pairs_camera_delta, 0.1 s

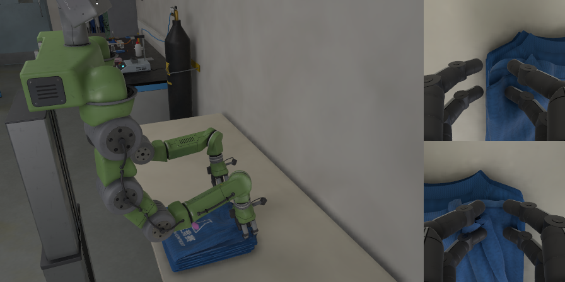R 131 337 1303, 15 77 62, 34 54 -77, 19, tips 18 -18 147, 18 18 147, -18 18 146, -18 -18 147. L 49 228 1507, 19 95 25, 33 18 -93, 27, tips 18 22 147, 18 -21 146, -18 -21 146, -18 21 147. Base. Camera 982, 0 -89 -46

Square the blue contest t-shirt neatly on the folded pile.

R: position x=-1 y=+0 z=+1 rotation rx=-0.7 ry=+0.1 rz=-0.2 grip=-15 thumb thumb_x=+0 thumb_y=+9 thumb_z=-3 index index_x=+0 index_y=-12 index_z=-4 middle middle_x=+0 middle_y=-11 middle_z=-4 ring ring_x=+0 ring_y=+13 ring_z=-4 | L: position x=+1 y=+1 z=-1 rotation rx=-0.1 ry=+0.0 rz=-0.1 grip=-12 thumb thumb_x=+0 thumb_y=-5 thumb_z=-1 index index_x=+0 index_y=+6 index_z=-1 middle middle_x=+0 middle_y=+6 middle_z=-1 ring ring_x=+0 ring_y=-7 ring_z=-2 | base forward=+0 left=+0 turn_left=+0.0
